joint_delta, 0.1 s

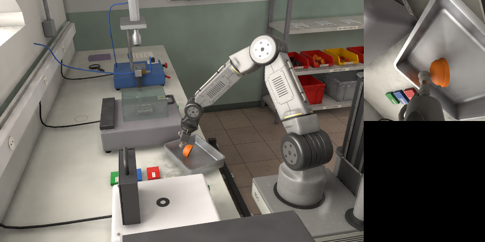R joints 81 35 36 113 -37 24 -94, 389 -373 54, 26 -17 -95, -92 26 -30, 40. Torso joints 499. Camera 557 793 791, -13 -88 -47, -99 16 -3

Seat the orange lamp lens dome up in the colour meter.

R529477519529521510466500
